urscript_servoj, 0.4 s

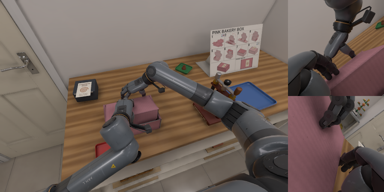R joints 38 44 -37 92 85 -62 -54, 606 -110 924, 17 9 -98, 7 99 10, 91, tips 17 -6 123, 29 101 125, 6 102 125, -17 102 121. L joints 21 22 -62 121 -18 -78 66, 471 -65 979, 30 -16 -94, -93 16 -32, 68, tips 16 -3 124, 27 -87 124, 6 -88 124, -16 -86 121. Torso joints 712. Base. Head -17 47. Camera 125 -23 1466, 65 -19 -73, -29 -96 0
servoj([0.6646, 0.7630, -0.6488, 1.6141, 1.4775, -1.0907, -0.9504]) # right
rq_move(12) # right
set_thumb([0.017, -0.006, 0.123]) # right
set_index([0.029, 0.101, 0.125]) # right
set_middle([0.006, 0.102, 0.125]) # right
set_ring([-0.017, 0.102, 0.121]) # right
servoj([0.3712, 0.3764, -1.0836, 2.1103, -0.3176, -1.3631, 1.1503]) # left
rq_move(75) # left
set_thumb([0.016, -0.003, 0.124]) # left
set_index([0.027, -0.087, 0.124]) # left
set_middle([0.006, -0.088, 0.124]) # left
set_ring([-0.016, -0.086, 0.121]) # left
set_torso([0.712])
set_base([0.000, 0.000, 0.0000])
set_head([-0.2902, 0.8240])

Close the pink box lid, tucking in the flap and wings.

servoj([0.6635, 0.7640, -0.6488, 1.6168, 1.4764, -1.0899, -0.9494]) # right
rq_move(19) # right
set_thumb([0.018, -0.004, 0.124]) # right
servoj([0.3681, 0.3794, -1.0837, 2.1047, -0.3137, -1.3583, 1.1510]) # left
rq_move(122) # left
set_thumb([0.017, -0.013, 0.123]) # left
set_index([0.027, -0.084, 0.124]) # left
set_middle([0.006, -0.084, 0.124]) # left
set_ring([-0.016, -0.084, 0.121]) # left
set_base([0.000, 0.000, -0.0003])
set_head([-0.2885, 0.8243])
